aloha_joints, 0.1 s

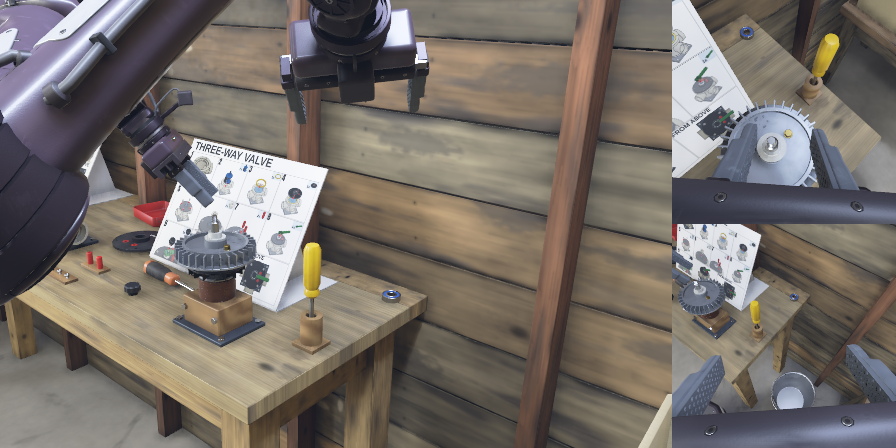R joints 110 143 -66 136 -77 37 -114, 280 -424 1275, 72 29 -63, 47 -87 13, 110. L joints 46 31 -53 109 -64 -32 -102, 487 -40 1060, 35 -56 -75, -85 -53 0, 47. Torso joints 850. Base. Camera -319 -720 1373, 83 44 -33, 48 -88 3
[0.808, 0.547, -0.930, 1.910, -1.120, -0.550, -1.781, 0.43, 1.922, 2.501, -1.146, 2.380, -1.346, 0.641, -1.991, 1.00, 0.850, 0.000, 0.000, 0.000]

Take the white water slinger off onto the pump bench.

[0.789, 0.548, -0.945, 1.874, -1.069, -0.546, -1.840, 0.43, 1.922, 2.501, -1.146, 2.379, -1.345, 0.641, -1.991, 1.00, 0.850, 0.000, 0.000, 0.000]
